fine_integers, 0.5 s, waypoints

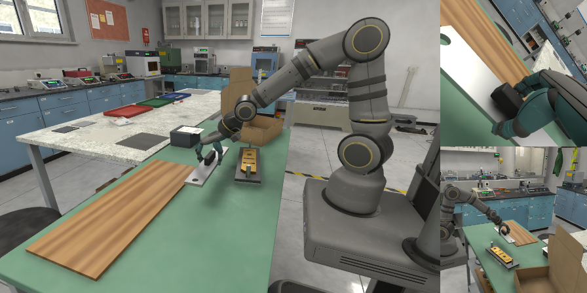R 491 1 895, 2 -5 -100, 100 4 2, 48, tips 13 8 105, 17 69 105, 3 69 106. Base. Camera 253 618 1224, 29 -88 -39, -95 -32 2
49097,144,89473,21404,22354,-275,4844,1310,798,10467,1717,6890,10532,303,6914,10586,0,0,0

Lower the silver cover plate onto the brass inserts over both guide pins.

41650,-13238,90752,20050,23254,-556,3347,1395,3075,10073,1759,5418,10335,330,6062,10414,1,12,1
